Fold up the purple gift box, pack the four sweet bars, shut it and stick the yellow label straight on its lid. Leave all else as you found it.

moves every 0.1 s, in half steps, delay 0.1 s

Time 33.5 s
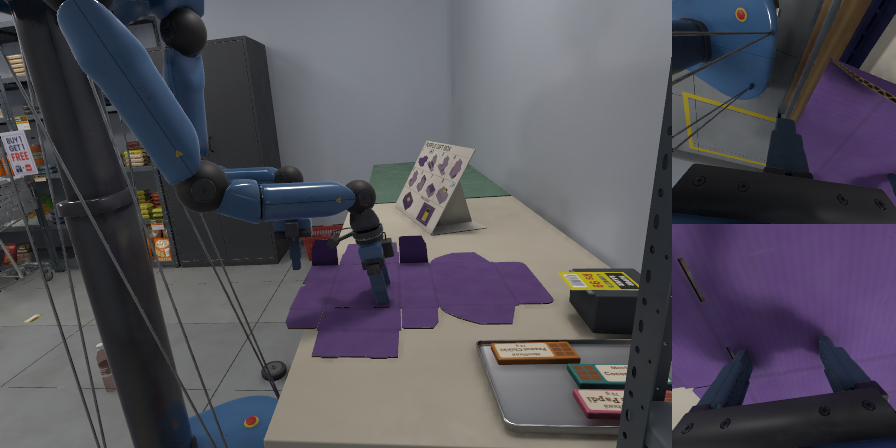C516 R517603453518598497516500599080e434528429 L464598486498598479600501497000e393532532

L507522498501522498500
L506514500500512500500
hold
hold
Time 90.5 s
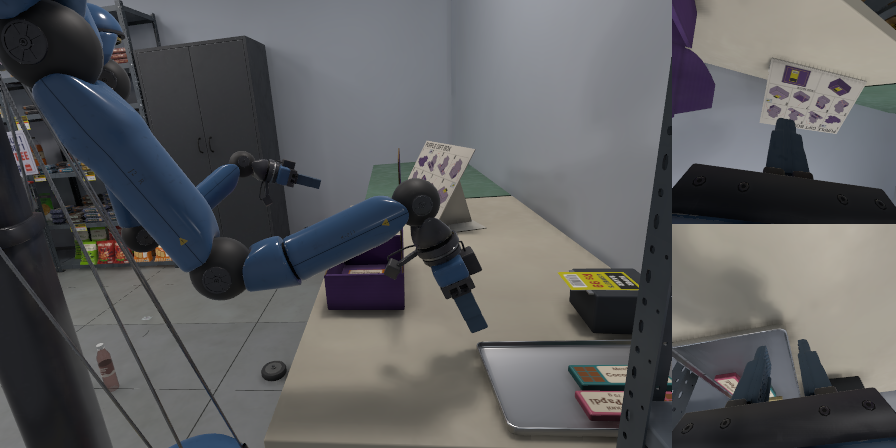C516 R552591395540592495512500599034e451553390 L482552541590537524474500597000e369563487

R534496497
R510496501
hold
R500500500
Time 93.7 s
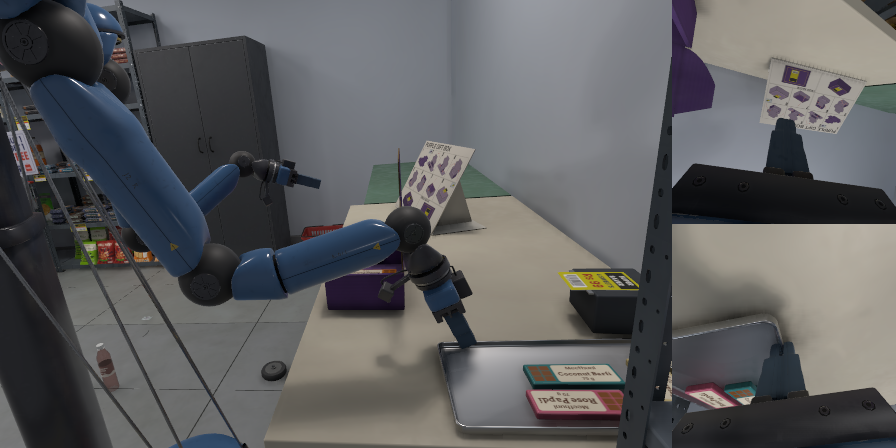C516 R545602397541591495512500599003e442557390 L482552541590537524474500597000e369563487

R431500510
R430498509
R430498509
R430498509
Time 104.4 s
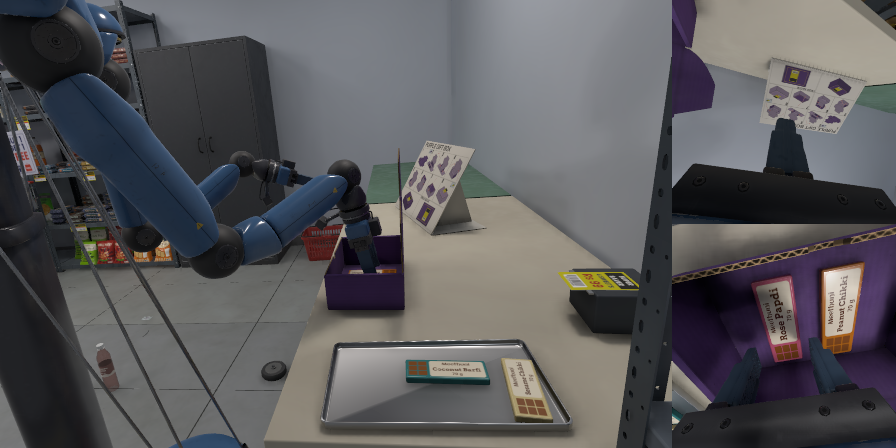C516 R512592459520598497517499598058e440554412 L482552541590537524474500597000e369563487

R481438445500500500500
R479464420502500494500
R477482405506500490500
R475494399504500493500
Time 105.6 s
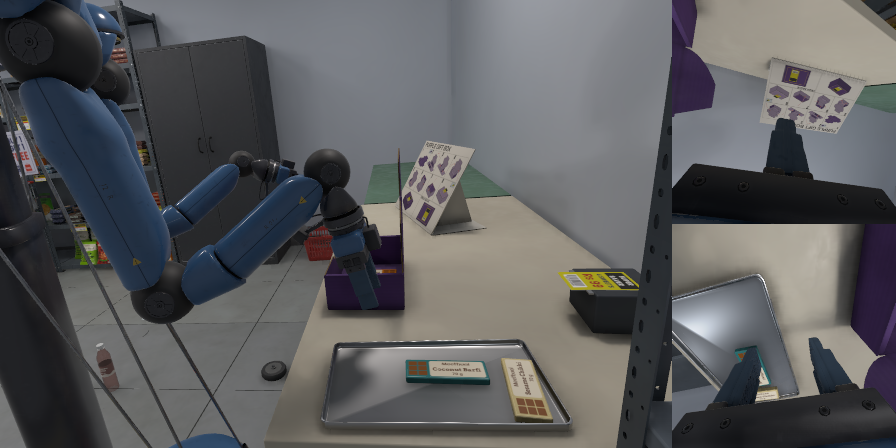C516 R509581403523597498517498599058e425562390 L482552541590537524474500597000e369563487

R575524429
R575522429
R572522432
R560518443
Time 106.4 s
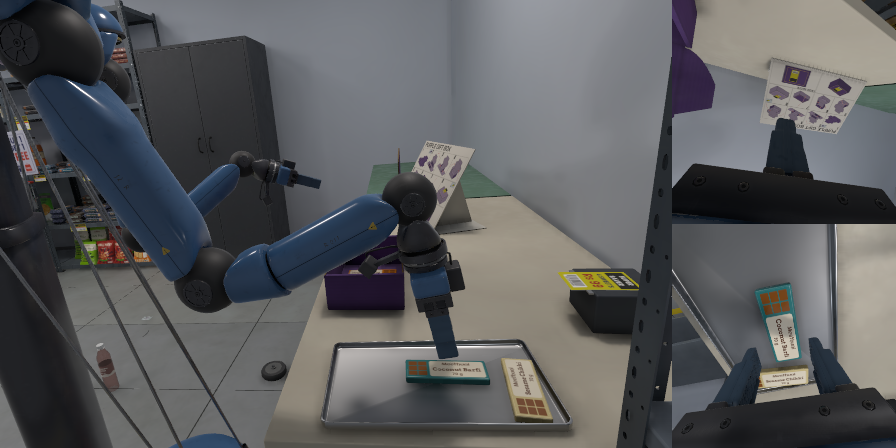C516 R533589380520598497517499599058e445556385 L482552541590538524474500597000e369563487

hold
hold
hold
R500516500
R501534498
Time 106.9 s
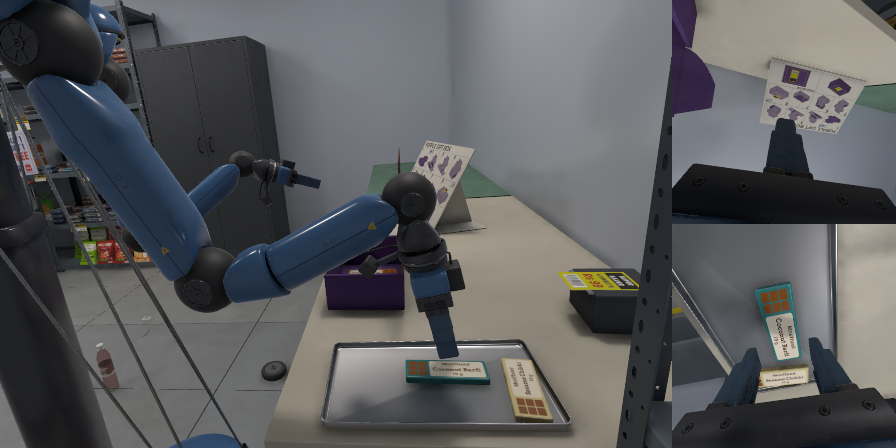C516 R533589380520598497517500599058e445556385 L482552541590537524474500597000e369563487

R501546498
R500548500
R500542500
R500530500
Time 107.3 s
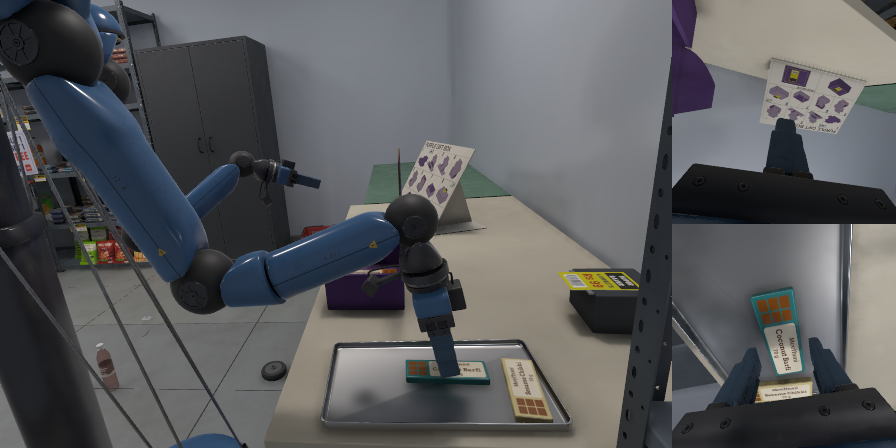C516 R533598380520598497517500599058e443556385 L482552541590537524474500597000e369563487

R500514500
hold
hold
R500498500497500500495
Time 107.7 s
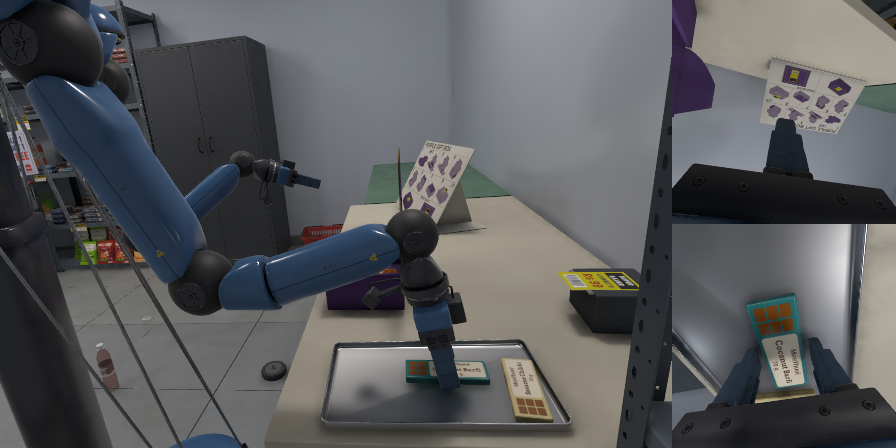C516 R533602380520598497517500599058e442557385 L482552541590537524474500597000e369563487

hold
R500500500500500500500
hold
R498500499500500500495
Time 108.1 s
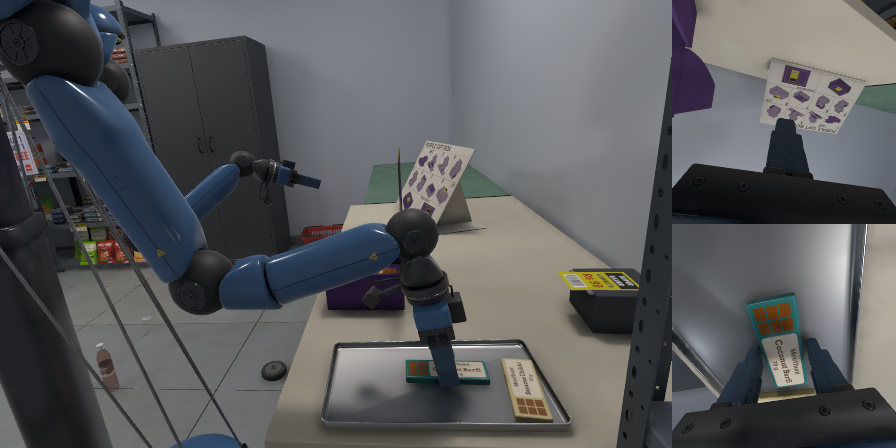C516 R533602380520598496517501599053e442557385 L482552541590537524474500597000e369563487

hold
R500498500500500500495
hold
R500500500500500500495
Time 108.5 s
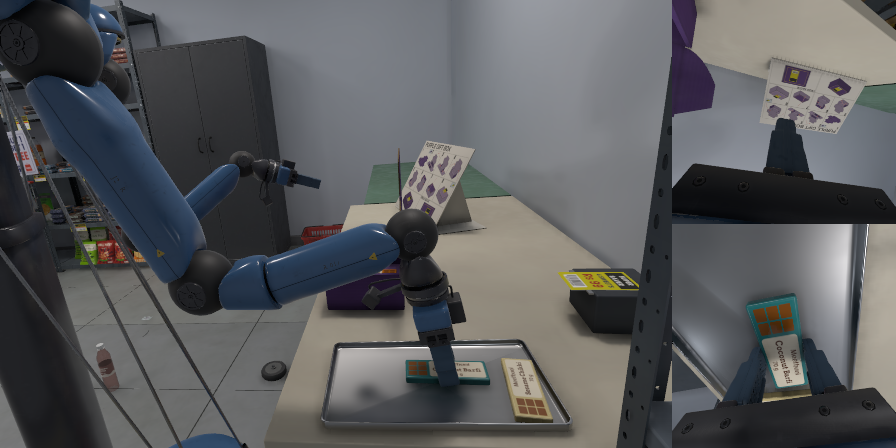C516 R533602380520598496517501599046e442557385 L482552541590537524474500597000e369563487

hold
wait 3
R499472502
R496446505
R475436524
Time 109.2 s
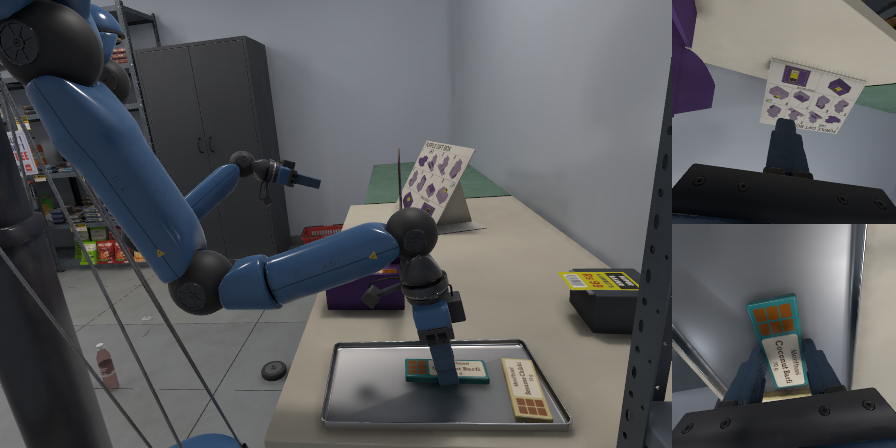C516 R533600380520598496517501599045e443557385 L482552541590537524474500597000e369563487

R450438544
R432450560
R424464569
R420472574
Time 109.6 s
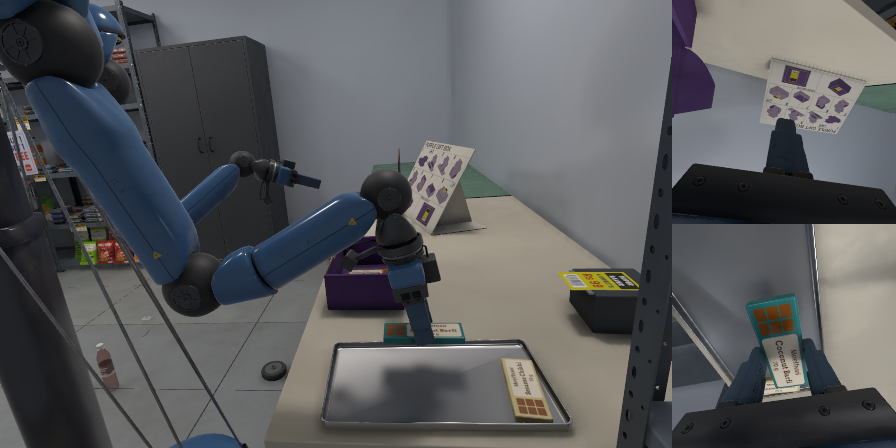C516 R524587388521598496517501599045e437559387 L482552541590537524474500597000e369563487

R422472575503500500500
R429470579504500493500
R441468586505500488500
R460474597506500490500
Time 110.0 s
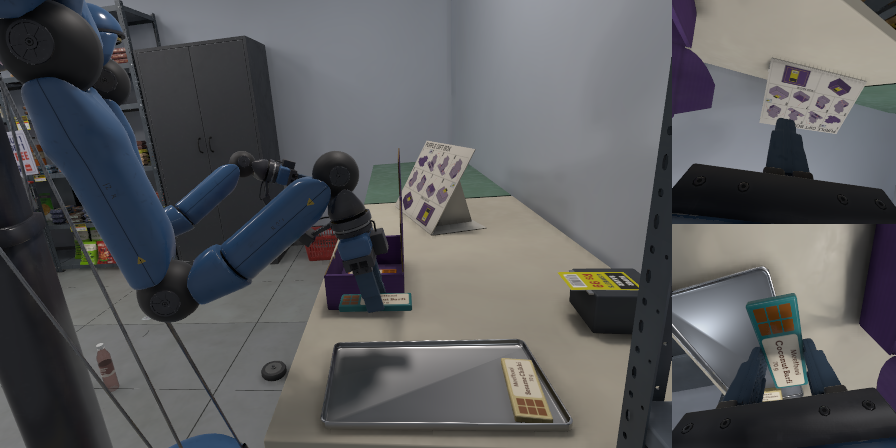C516 R509581403522597496517500599045e425561390 L482552541590537524474500597000e369563487

R481482607506500492500
R501494611503500500500
R514502611501500506500
R521502612
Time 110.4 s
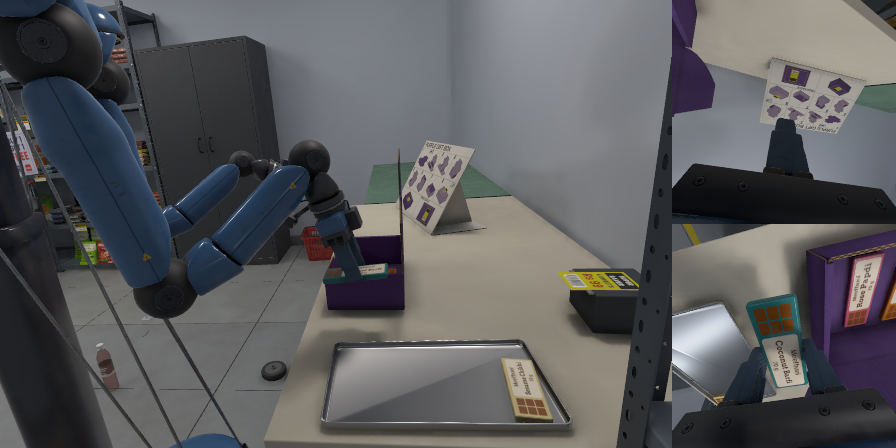C516 R502576427529596499517496598045e425561395 L482552541590537524474500597000e369563487

R523500610502500504500
R518502609499500507500
R518506609494500510500
R520504608
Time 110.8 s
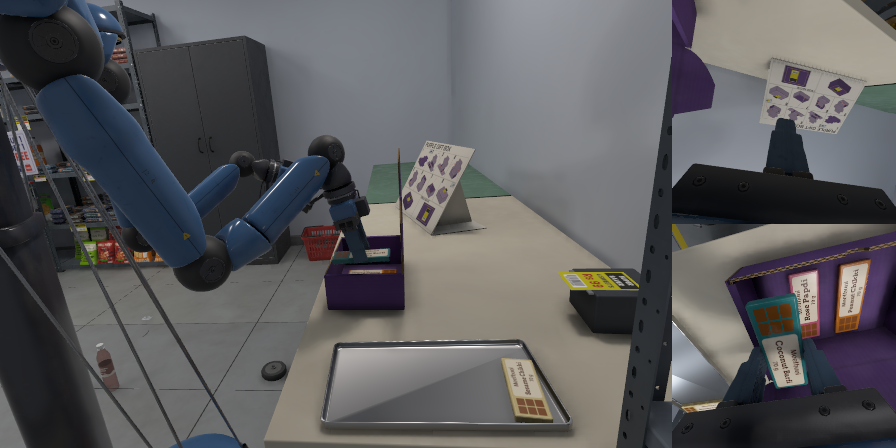C516 R507577451524597498518498598045e437556408 L482552541590538524474500597000e369563487

R521504606500500503500
R521526593
R519552571
R513578537
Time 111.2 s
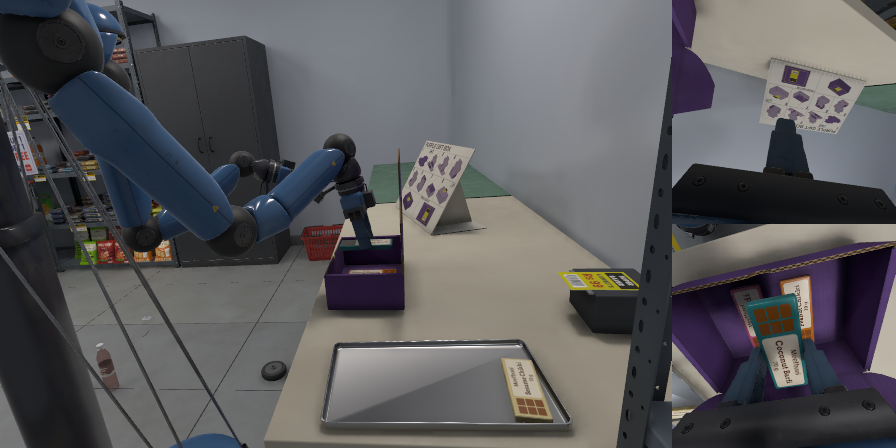C516 R511580473520598495518501598045e445547422 L482552541590538524474500597000e369563487

R508588512
R504572501
R501544498500498500514
R498520499500498500513
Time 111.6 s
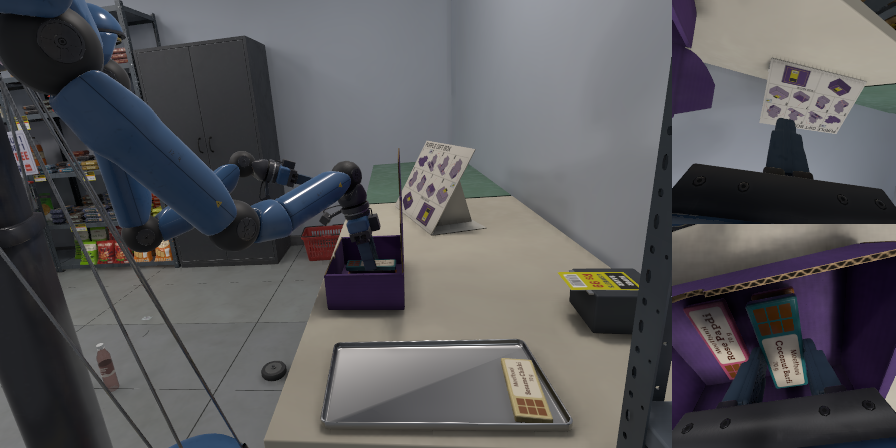C516 R513597478520598496518500598045e446546424 L482552541590538524474500597000e369563487

R500506500
hold
hold
hold
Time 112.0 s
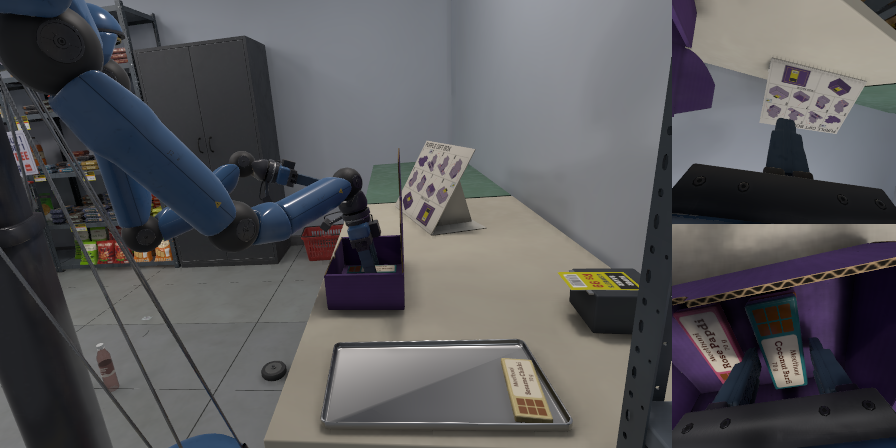C516 R513599478520598496517500598058e446547424 L482552541590537524474500597000e369563487

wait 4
R498498499
hold
hold
hold
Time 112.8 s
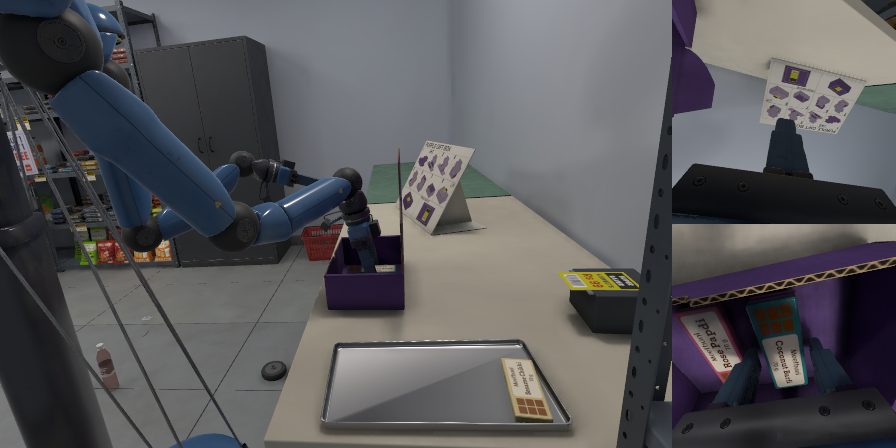C516 R513599478520598496517500599058e446547423 L482552541590537524474500597000e369563487

R497474500
R494446501
R493420499500502500500
R491408489500504500500
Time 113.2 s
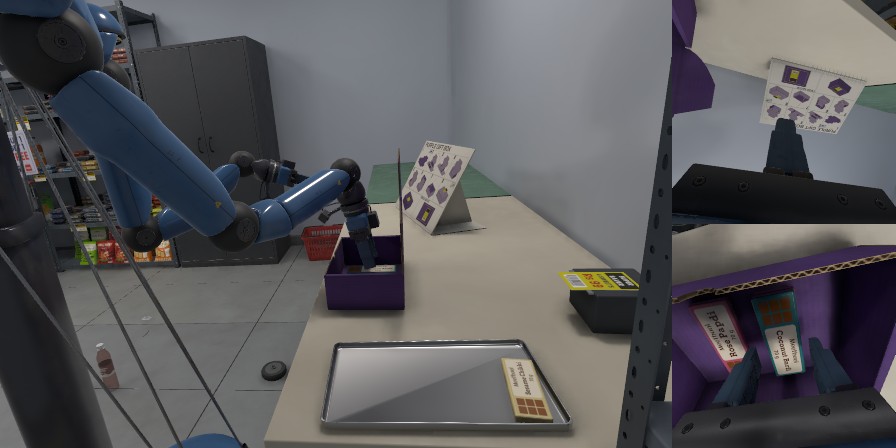C516 R513594478520598496517500599058e446547424 L482552541590537524474500597000e369563487

R486428457500510500500
R481462419500518500500
R481484398501524498500
R480492392504526495500
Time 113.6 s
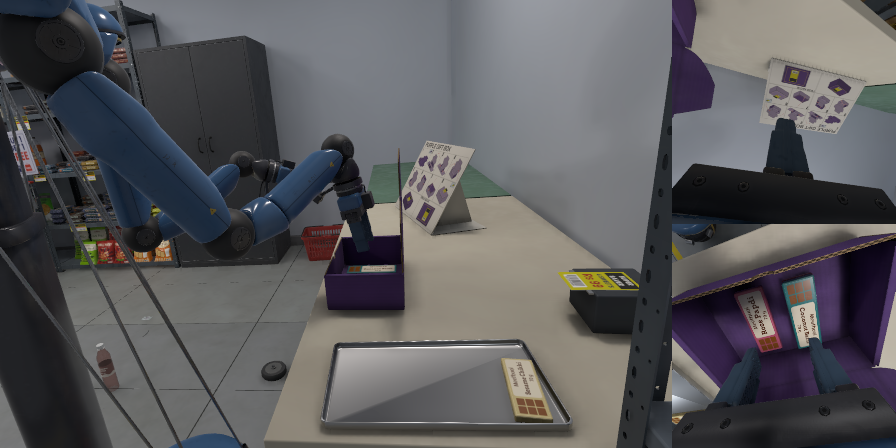C516 R510579469520598495525500597058e444549420 L482552541590537524474500597000e369563487

R480492392506526490500
R480492392507526488500
R480494392506524490500
R482494391505526491500
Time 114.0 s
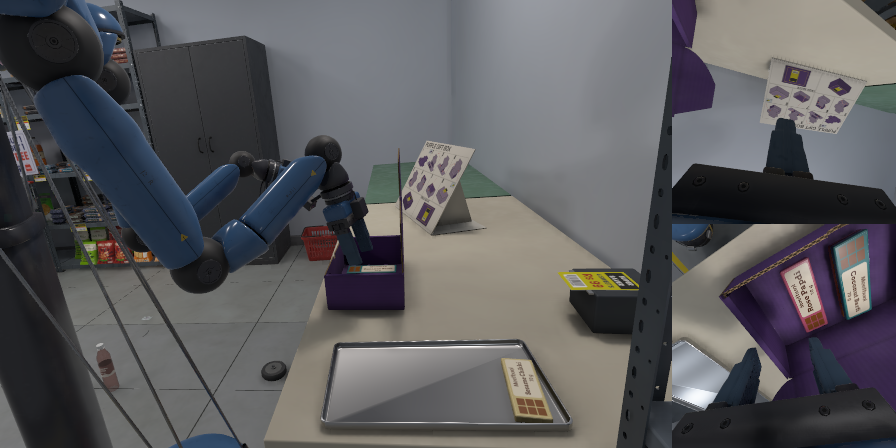C516 R505576443527596496544491589058e434557405 L482552541590537524474500597000e369563487

R483496389503528490500
R486498392502528491500
R496500395502530494500
R510504401503534497500
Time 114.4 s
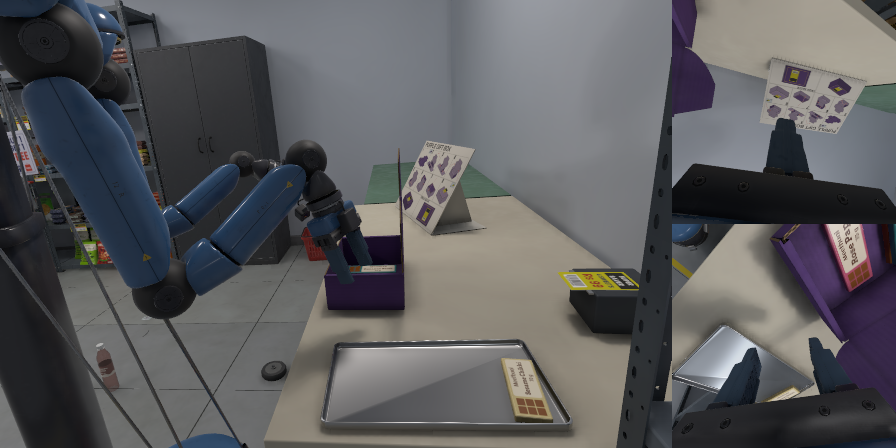C516 R502575420532594493560485578058e423562394 L482552541590537524474500597000e369563487

R521508413500536500500
R527512424500538503500
R534516434501538506500
R537516440499536510500
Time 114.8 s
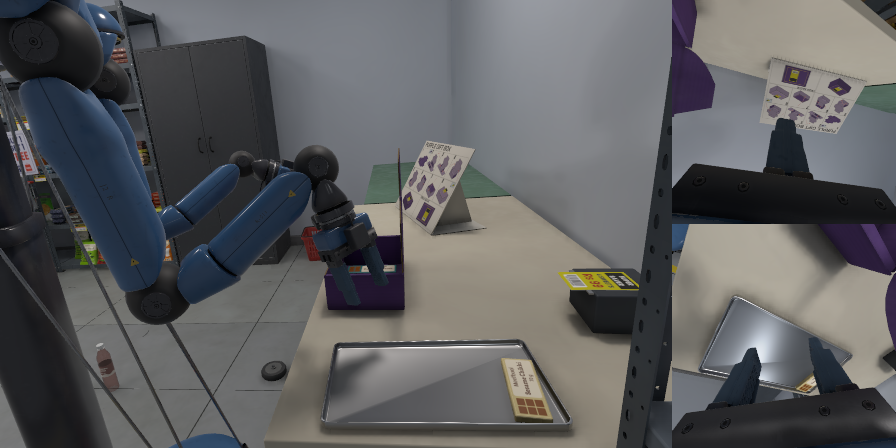C516 R506578401528595487579484559058e423562390 L482552541590537524474500597000e369563487

R537514443501536508500
R542514444502536504500
R550514443501536506500
R557514441502536507500
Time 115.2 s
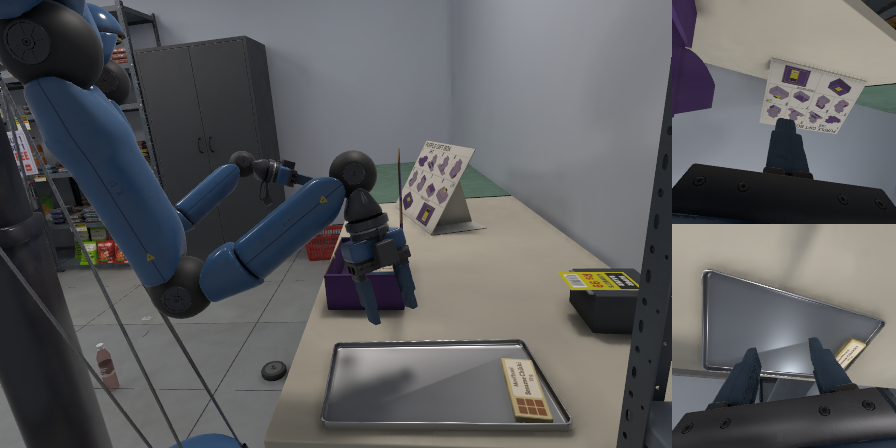C516 R516581389518596481593489535058e432560390 L482552541590537524474500597000e369563487

R568514440502536507500
R578516440501534506500
R583514441501534506500
R583514441501536506500
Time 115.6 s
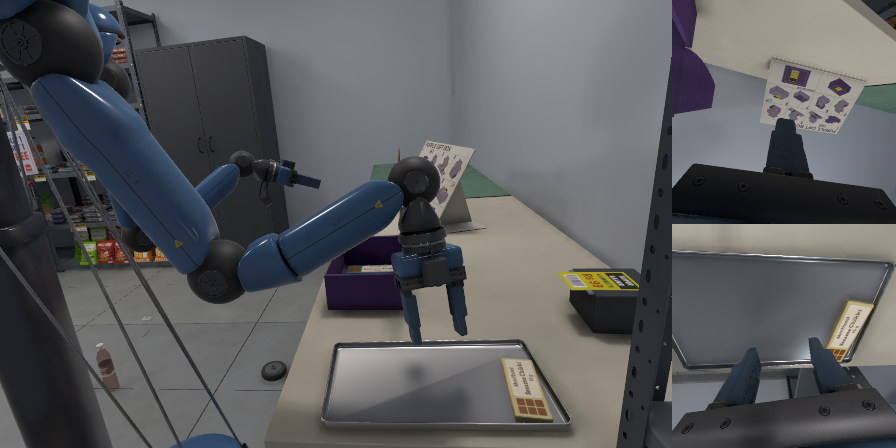C516 R529584377508597479599494511058e449554387 L482552541590537524474500597000e369563487

R583512441502536504500
R582512443502534504500
R567510451502528504500
R549508466500520503500
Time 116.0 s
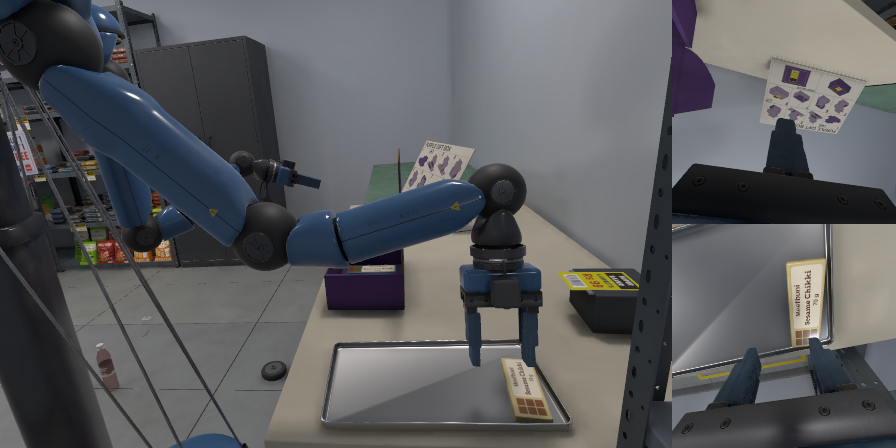C516 R549588363496598479598500481058e470540382 L482552541590537524474500597000e369563487

R527504483500510500500
hold
hold
hold
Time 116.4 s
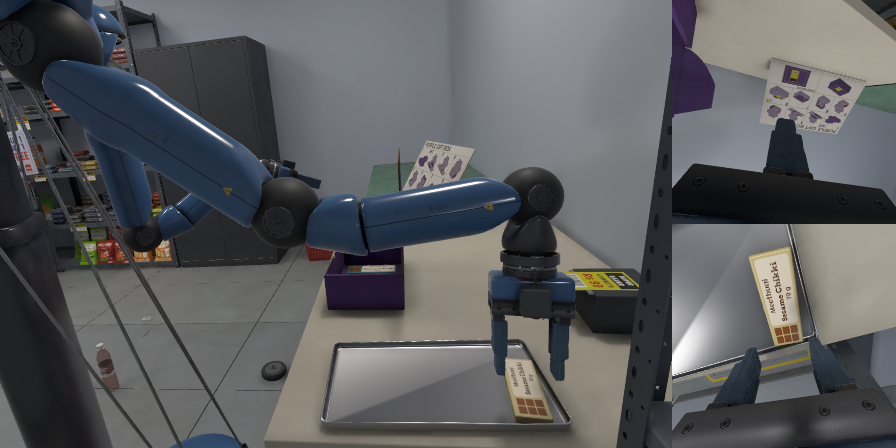C516 R554589359494598480597501474058e478531379 L482552541590537524474500597000e369563487

R506510518
R512524536
R513540537498498499500
R510552529
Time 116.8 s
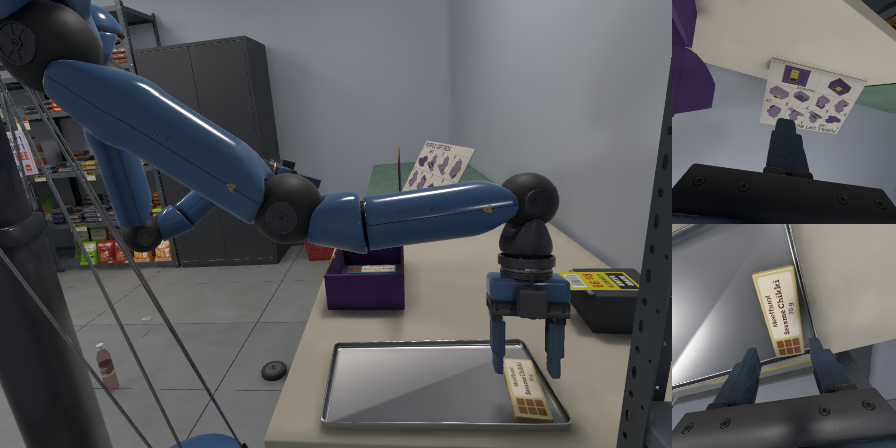C516 R555592364494598480597500475058e479530381 L482552541590537524474500597000e369563487

R504548514
R500534503
R500518500501500498500
hold
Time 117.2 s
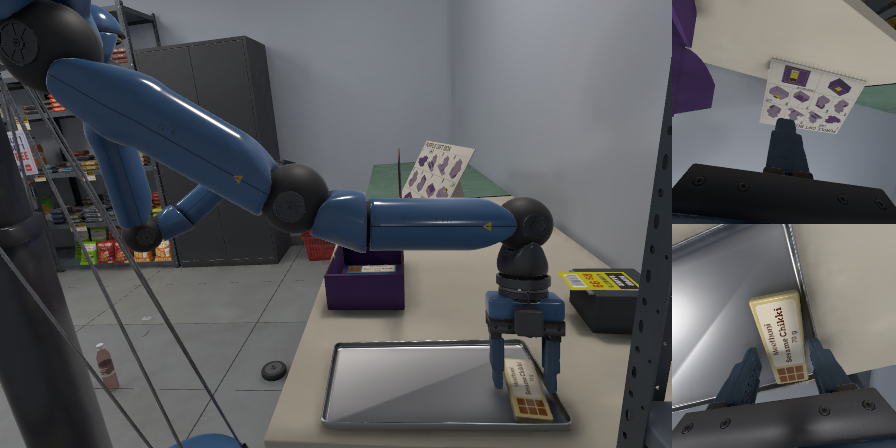C516 R557601367495598479597499475058e481527383 L482552541590537524474500597000e369563487

R497510500502500501495
hold
hold
hold
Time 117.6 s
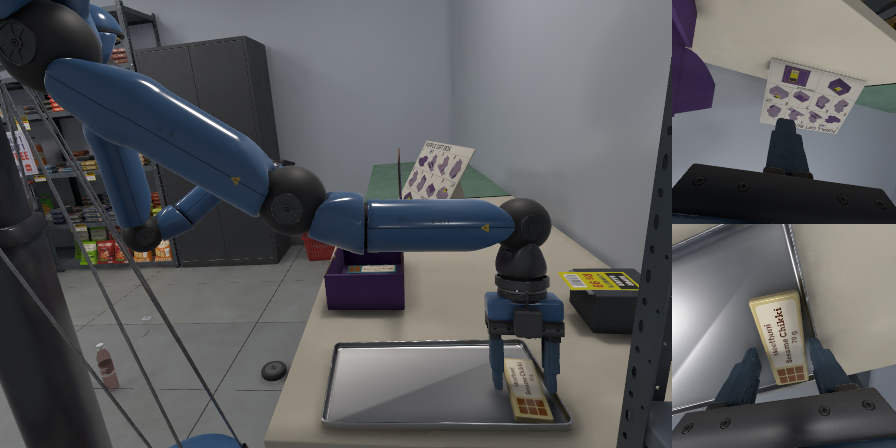C516 R557601367497598480597498475055e481528383 L482552541590537524474500597000e369563487

R496510499500500503495
hold
R494510501502500504495
hold
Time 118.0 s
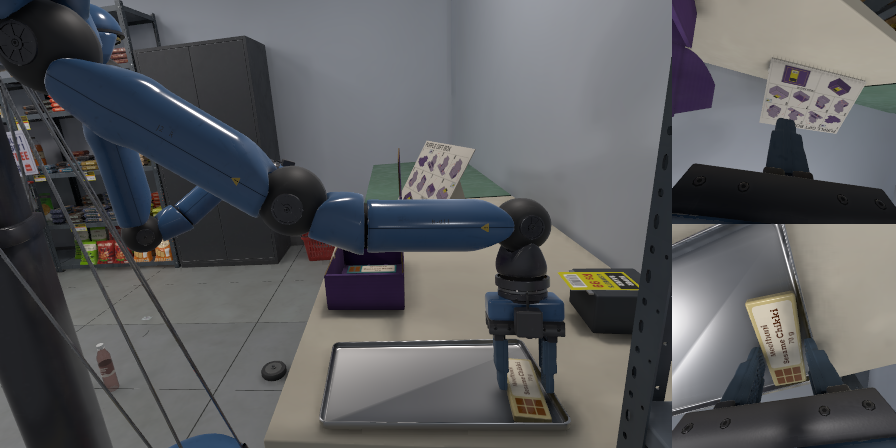C516 R557601367497598480597497475046e481528383 L482552541590537524474500597000e369563487

R494510501499498504495
hold
R493510499502500504500
hold
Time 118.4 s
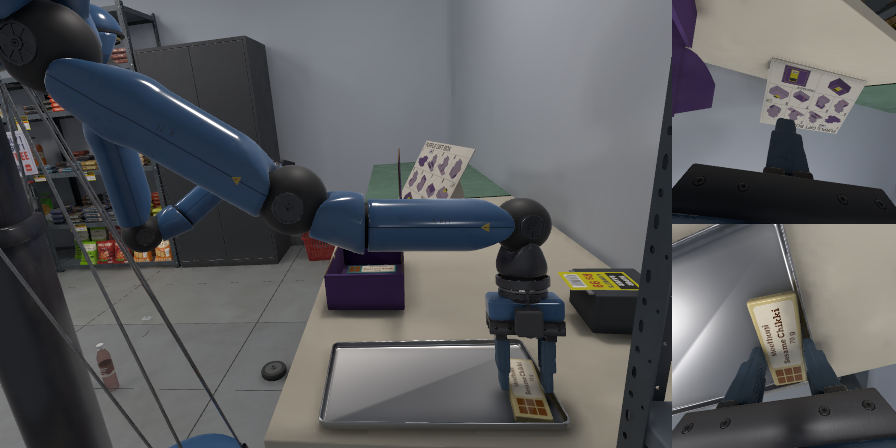C516 R557601367497598479597498475045e481528383 L482552541590537524474500597000e369563487

hold
R494484501
R490460502
R477450509500494500500
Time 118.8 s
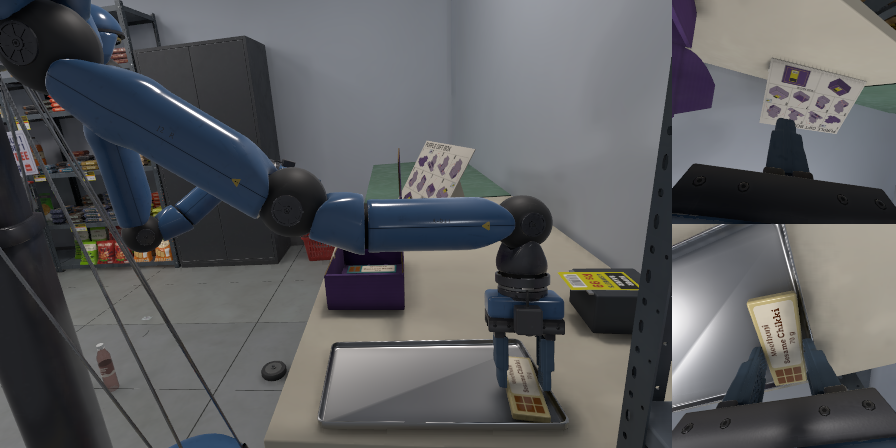C516 R556599367496598480597499475045e480529383 L482552541590538524474500597000e369563487

R451454519498488499500
R431464526498484499500
R416476532498480499500
R404486537498476499500
